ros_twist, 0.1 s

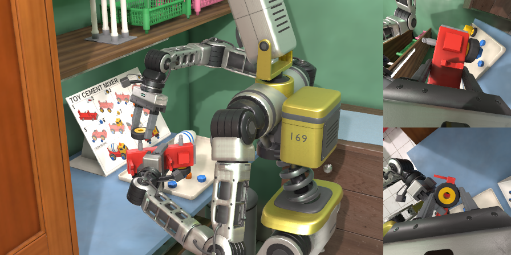R 393 126 270, 11 32 -94, 94 -33 0, 56. L 344 86 178, 26 -97 0, 0 0 -100, 70. Base. Camera -505 1361 913, 47 -79 -38, -86 -50 -1

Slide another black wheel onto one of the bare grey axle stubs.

right_twist: {linear: {x: 0.000, y: 0.003, z: -0.024}, angular: {x: 0.00, y: 0.00, z: 0.00}}
right_gripper: {position: 0.047}
left_twist: {linear: {x: 0.000, y: 0.000, z: 0.000}, angular: {x: 0.00, y: 0.00, z: 0.00}}
left_gripper: {position: 0.060}
cmd_vel: {linear: {x: 0.000, y: 0.000}, angular: {z: 0.00}}
